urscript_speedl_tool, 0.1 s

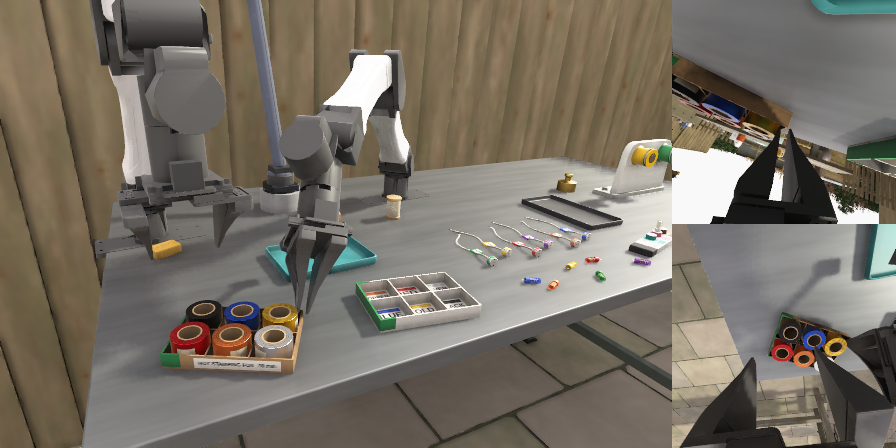R -182 213 467, 4 100 -7, 88 0 48, 75. L -37 304 478, -5 70 -71, 97 21 14, 10. Camera 335, 1 37 93, 100 -2 0

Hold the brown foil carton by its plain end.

speedl(in_tool([0.000, 0.000, 0.000, 0.00, 0.00, 0.00]), a=5) # right
rq_move(0) # right
speedl(in_tool([0.014, 0.009, -0.003, -0.03, 0.06, 0.01]), a=5) # left
rq_move(220) # left
